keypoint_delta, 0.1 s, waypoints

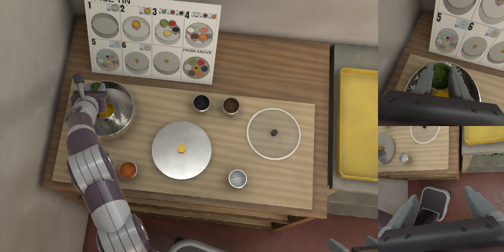R 420 1144 42, -19 90 39, 98 18 7, 94. L -280 1284 517, 1 70 71, 100 0 -2, 33. Base. Camera 1423, 1 96 29, 100 -1 0

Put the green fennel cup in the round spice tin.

R501500499499500500499500500 L496519512504501500495501500 B500500500
